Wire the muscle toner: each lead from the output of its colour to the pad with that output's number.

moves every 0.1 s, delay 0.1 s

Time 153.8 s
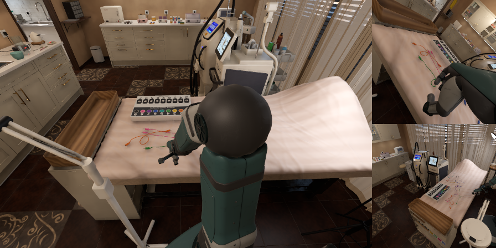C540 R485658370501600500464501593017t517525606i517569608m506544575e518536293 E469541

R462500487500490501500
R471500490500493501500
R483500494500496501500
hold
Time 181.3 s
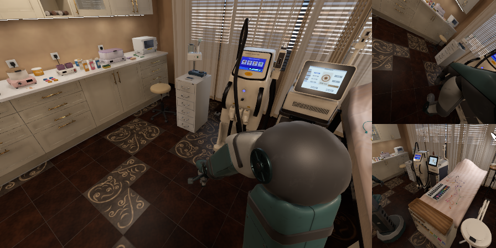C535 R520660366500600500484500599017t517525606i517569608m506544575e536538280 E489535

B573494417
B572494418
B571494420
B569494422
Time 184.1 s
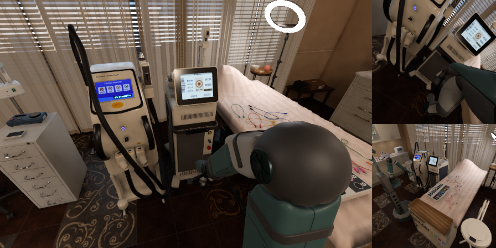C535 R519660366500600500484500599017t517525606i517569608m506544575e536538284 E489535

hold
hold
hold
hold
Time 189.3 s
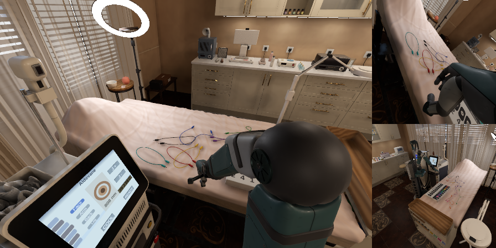C535 R519660366500600500484500599017t517525606i517569608m506544575e536538284 E489535

R500500499 B521497464
B517498471
B514498477
B511498482
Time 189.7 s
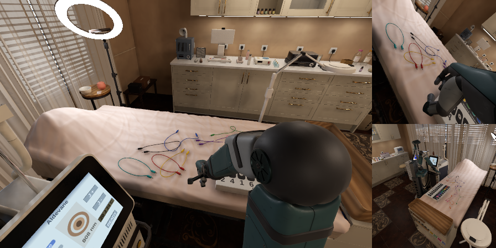C535 R519660366500600500484500599017t517525606i517569608m506544575e536538283 E489535

R500499500 B507498488
B503498494
hold
R500500499 B500498496
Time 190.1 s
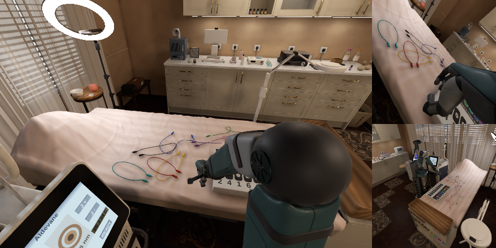C535 R519660366500600500484500599017t517525606i517569608m506544575e536538284 E489535

B501498495
B502498493
B503498493
B504498493
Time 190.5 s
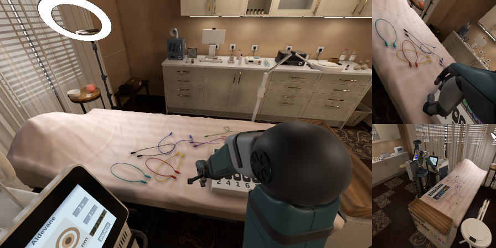C535 R519660366500600500484500599017t517525606i517569608m506544575e536538284 E489535

B504498493
B504498492
B505498490
B506498488
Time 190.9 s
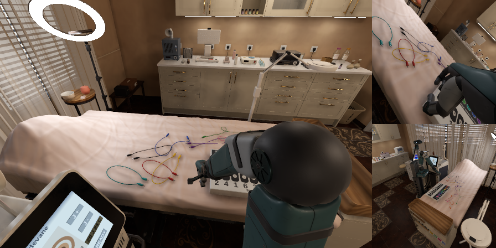C535 R519660366500600500484500599017t517525606i517569608m506544575e536538284 E489535

B507498488
B507498487
B507498487
B507498486
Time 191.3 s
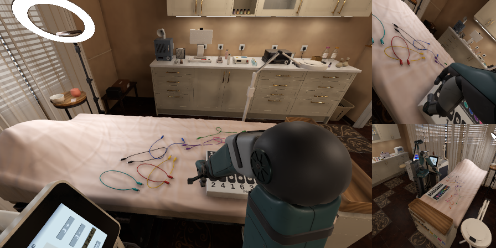C535 R519660366500600500484500599017t517525606i517569608m506544575e536538284 E489535

B508498485
B508498484
B508498484
B508498484
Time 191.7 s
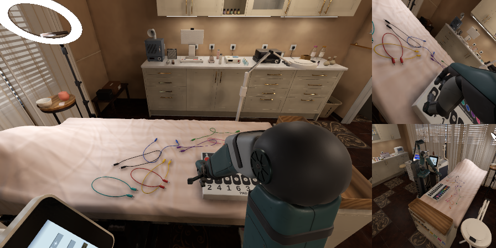C535 R519660366500600500484500599017t517525606i517569608m506544575e536538283 E489535

B509498484
B509498484
B508498485
B508498485
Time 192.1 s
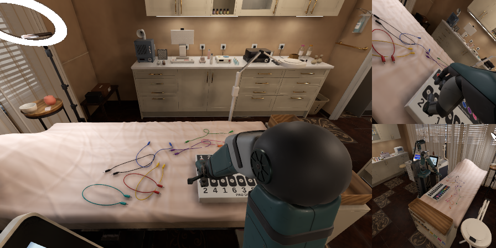C535 R519660366500600500484500599017t517525606i517569608m506544575e536538284 E489535

B508498485
B508498485
B507498486
B507498487
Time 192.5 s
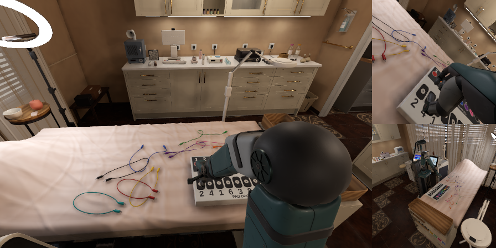C535 R519660366500600500484500599017t517525606i517569608m506544575e536538283 E489535

B506498487
B506498489
B505498489
B505498490
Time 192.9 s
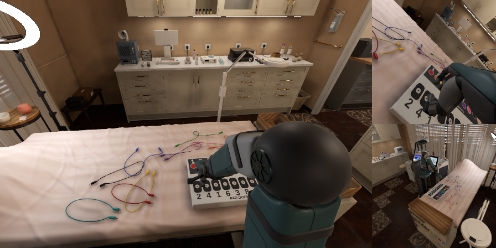C535 R519660366500600500484500599017t517525606i517569608m506544575e536538284 E489535

B504498491
B503498492
B502498494
B502498494
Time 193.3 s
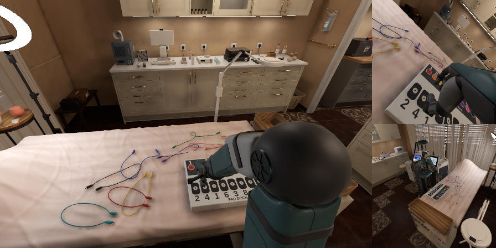C535 R519660366500600500484500599017t517525606i517569608m506544575e536538284 E489535

hold
hold
hold
hold
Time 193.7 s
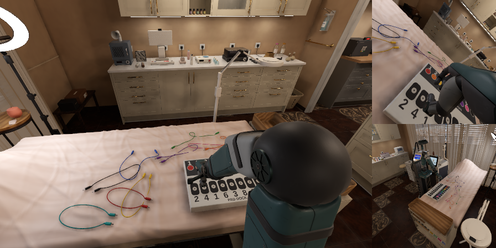C535 R519660366500600500484500599017t517525606i517569608m506544575e536538284 E489535

hold
B500500500
hold
hold
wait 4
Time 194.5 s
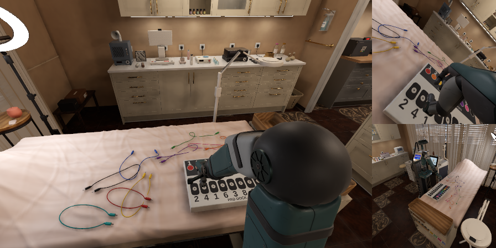C535 R519660366500600500484500599017t517525606i517569608m506544575e536538284 E489535

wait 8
E500502
E499515
E498536
E497553
E497552
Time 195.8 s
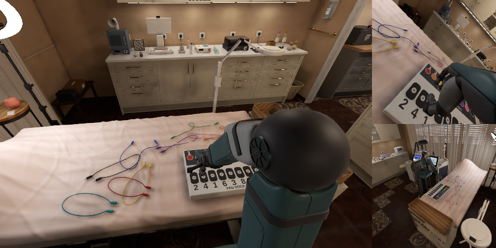C542 R518657367500600500483500599017t517525606i517569608m506544575e536536285 E488542

hold
hold
hold
hold
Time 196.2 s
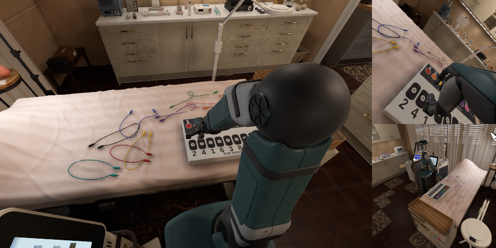C548 R517655369500600500483500598017t517525606i517569608m506544575e535533287 E488549

hold
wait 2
R495501499500501502500t499497501i499503500
R487502497499502504500
R474504494499501506500i500503500
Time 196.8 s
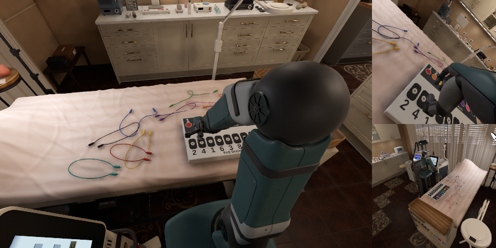C548 R515655368498600500484500599019t517523607i517571608m506544575e535533287 E488549

R462505492499498506500t500499500
R454506490499496506500
R451506489499496507500
R450507488499496507500
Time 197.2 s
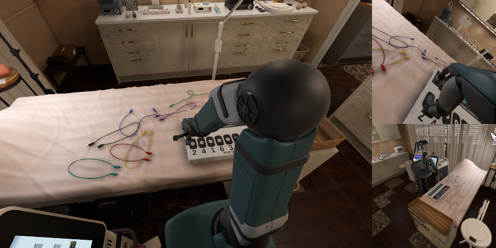C548 R499658365490599498481500598021t517522607i517573608m506544575e532534289 E488549

R449507488499495507500
R448507488498495507500
R448507488498496507500
R449507488498496507500
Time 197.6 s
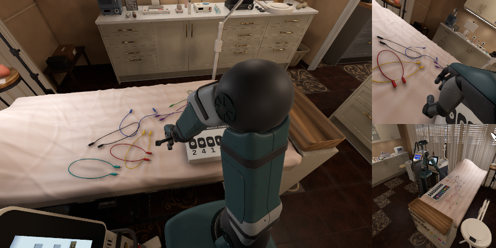C548 R478661360480598494474500597021t517522607i517573608m506544575e525536293 E488549

R450509487498496507500
R454517488499497507500
R460527490499498506500
R473539493499499504500
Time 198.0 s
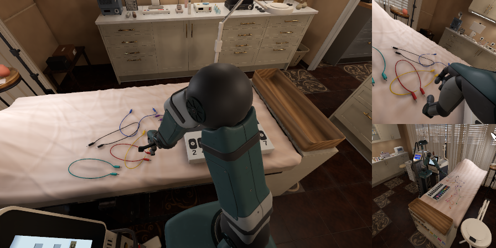C548 R458667356472595491469500595021t517522607i517573608m506544575e515540299 E488549

R485546496499500503500
R492545498
R495538498
R497530498500500501500
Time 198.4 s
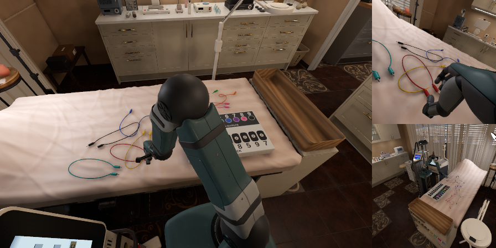C548 R451685354469594489469500595021t517522607i517573608m506544575e501552310 E488549

R498521499
R499512500
hold
hold
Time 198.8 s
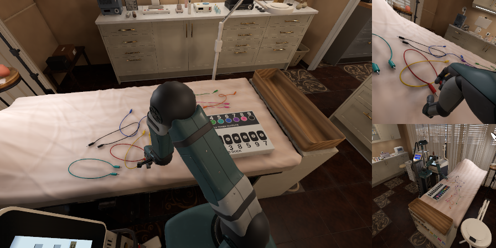C548 R450693354468594489469500595021t517522607i517573608m506544575e496560315 E488549

hold
R498502504501498499500t500501500i500499500
R495506508501497497500t500504499i500496499m500500499
R494508509501496496500t500502500i500497500
R495509509502495496500t501505498i501495498m500500498
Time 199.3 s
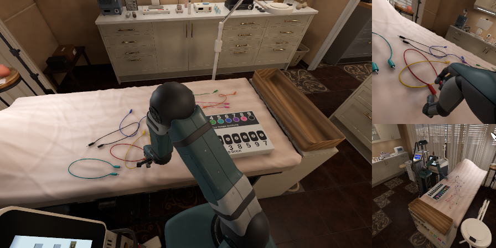C548 R449694355470595489467500594020t517523607i517572608m506544574e495561317 E488549

R496510507502496497500t500499500i500499500m500500501
R497511505501497498500t500499500i500501500m500500501
R498509503
R500507501
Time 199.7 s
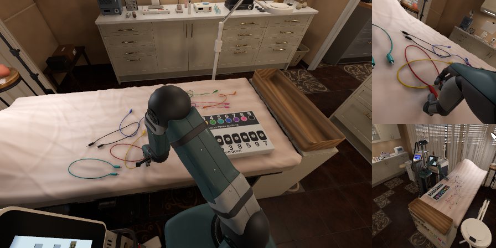C548 R448698358475596490461500592016t517525606i517569607m506544574e493565319 E488549

R501504501500500500500
hold
hold
Ri499501501
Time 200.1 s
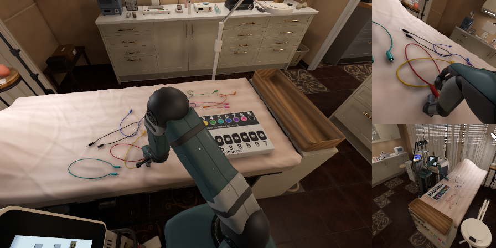C548 R448700359476597490461499592017t517524606i517569607m506544574e492566320 E488549

Rt501505500i500496501
hold
Ri500496501
Rt500502500i500501500
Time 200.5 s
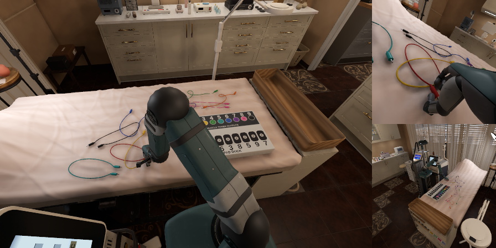C548 R447700359476597491461499592013t517527606i517568607m506544574e492566320 E488549

Rt500502500
hold
Rt500498500i500498500
Rt500500499i500495499m500500498
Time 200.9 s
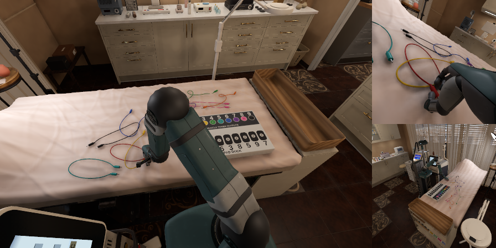C548 R447700359476597490461499592011t517530606i518568607m506544574e492566320 E488549

Rt500504498i501492498m500500497
Rt500507497i501491497m500500497
Ri501492498m500500497
Rt501505499i501494499m500500497
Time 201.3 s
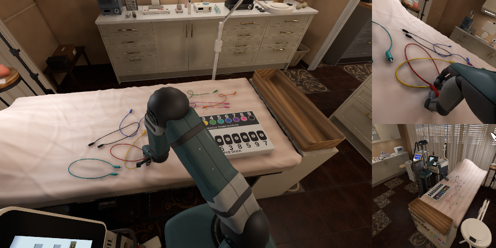C548 R448700359476597490461499592006t517532605i518563606m506544572e492566320 E488549

Rt500501500i500498500m500500497
Rt500502500i500498500m500500497
Rt500503500i500497500m500500497
Rm500500497
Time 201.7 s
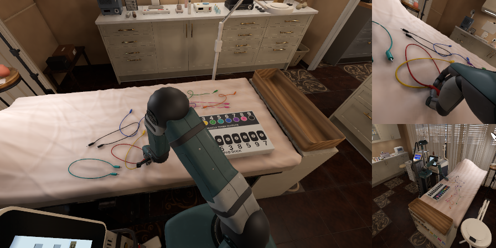C548 R448701359476597490461500592001t517535604i519559605m506544568e492566320 E488549

Rt501504499i501496499m500500497
Rt501505498i501494498m500500497
Rt501506498m500501498
Rt501507497i501493497
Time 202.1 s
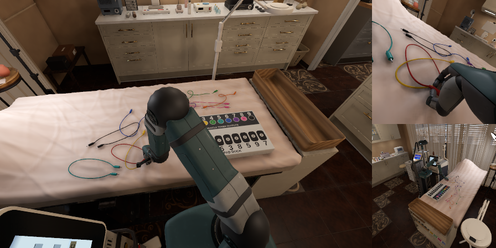C548 R448700359476597490461500592000t518536605i519558606m506544564e492566320 E488549

Rm500501499
hold
Rt501507497
hold
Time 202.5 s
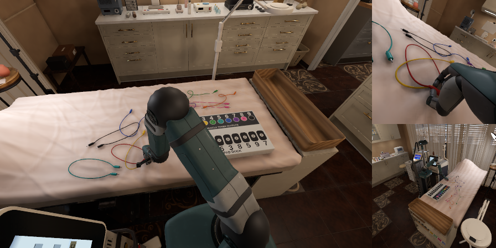C548 R448700359476597490461500592000t517536605i518558607m506545563e492566320 E488549

hold
R500492499t501508497i501492497
R500481499
R499470500501498499500t501506497i501493497
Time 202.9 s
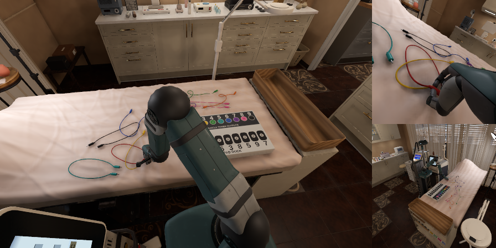C548 R448697359476597490461500592000t517536606i518558607m506545563e494563318 E488549

R500462501501497497500t501503498i501496498
R500454503501496496500i501497498
R500449506502495495500
R500448510502494494500t500503499
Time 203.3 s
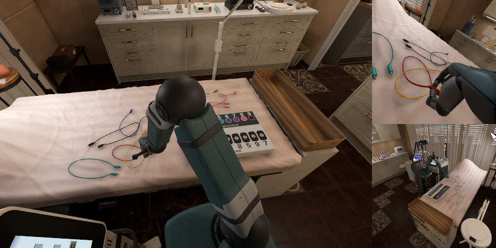C548 R448681360480598491456500590001t518536606i519558607m506545563e500554311 E488549

R499448514503493494500
R499449517503493494500
R500450517503494494500
R500449517503494495500
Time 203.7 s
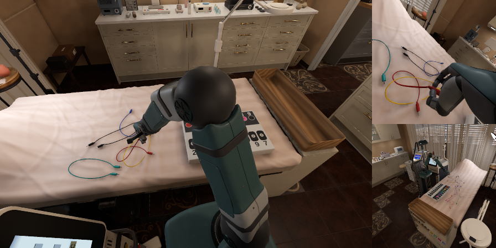C548 R448658366490599494447500585001t517536606i519558607m506545563e510543302 E488549

R501449517503494495500
R503449516503495495500
R505449513503496496500
R508449509502497497500
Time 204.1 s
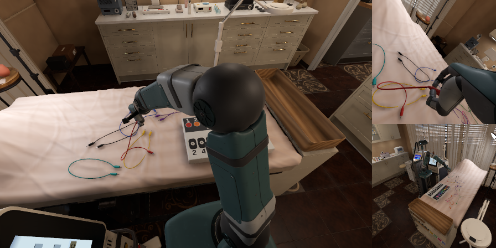C548 R449636373498600498441500581001t517536606i519558607m506545563e517538295 E488549

R511448506502499498500
R514448503501501499500
R516449501500502500500
R516451500500503500500t501504498
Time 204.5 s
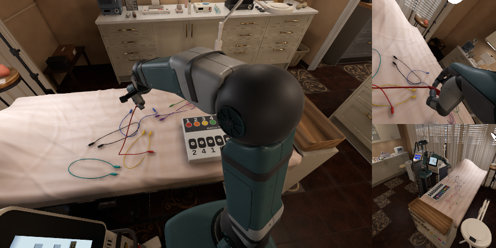C548 R454613375500600500440500580001t517536606i519558607m506545563e524535288 E488549

R515453500i500497499
R510457501
R504461501499501500500
R500465501
